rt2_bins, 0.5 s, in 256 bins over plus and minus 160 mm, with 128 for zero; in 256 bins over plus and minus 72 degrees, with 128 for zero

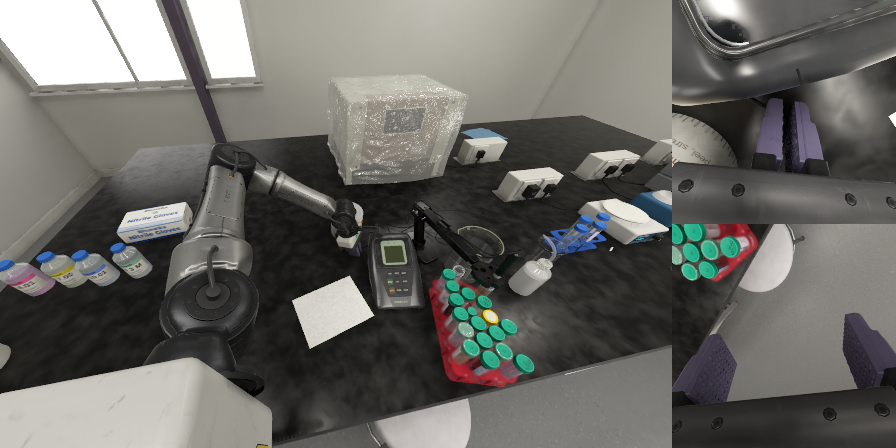R 621 8 336, -1 15 -99, 73 -67 -11, 94. L 334 562 23, 25 -9 -96, -58 -81 -8, 7. Camera 175 80 645, 13 70 -70, 98 -18 0

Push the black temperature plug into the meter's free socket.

0 128 128 128 128 128 128 0 128 128 172 128 128 128 254
